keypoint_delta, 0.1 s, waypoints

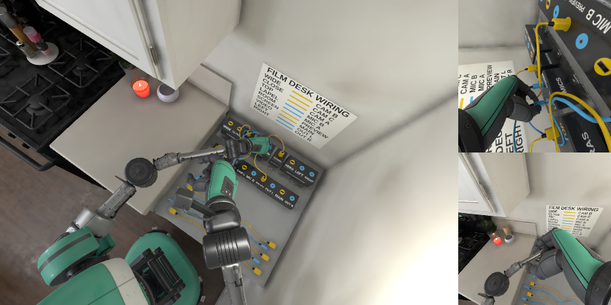R -32 519 155, -56 74 37, 55 0 84, 16, tips 15 25 124, 15 69 125, 6 43 74, -10 40 66, -22 39 59. L 220 931 418, 23 65 72, -95 0 30, 0, tips 15 -38 124, 16 -59 125, 7 -45 62, -10 -43 56, -22 -42 51. Base. Camera 1028, 8 93 36, 100 -8 0

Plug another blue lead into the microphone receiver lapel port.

R499501501498500497503500504t500500500i500500500m500500500r500500500l500500500 L499505504495501501504501498t504470485i506532483m500500500r500501500l501501501 B500500500
